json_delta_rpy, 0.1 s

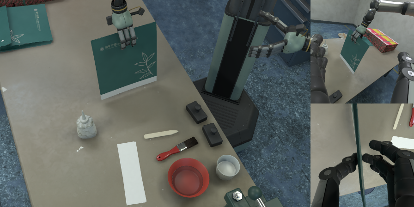R 414 -433 314, 15 20 -97, 66 70 25, 0, tips 0 -11 145, 23 21 147, 0 7 143, -23 22 147. L 398 52 550, 6 -100 -7, -96 -7 26, 126, tips 0 76 145, 23 -74 147, 0 -74 147, -23 -74 147. Camera 1350 3 1425, -53 -16 -83, -36 93 5

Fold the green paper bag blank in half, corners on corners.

{"right": {"position": {"x": -1.1, "y": -0.5, "z": -0.1}, "rotation": {"roll": 0.0, "pitch": -0.2, "yaw": 4.0}}}
